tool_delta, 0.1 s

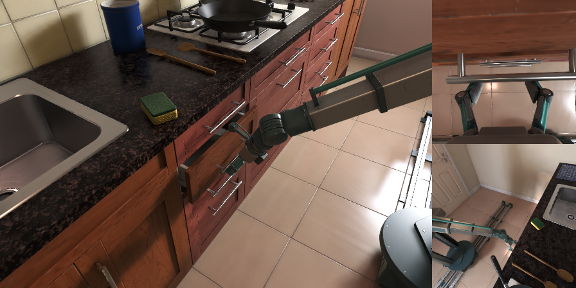R 51 699 714, -42 86 29, 57 0 82, 76. Base. Camera 714, -2 65 76, 100 3 0

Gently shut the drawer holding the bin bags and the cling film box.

R523500514500501500501
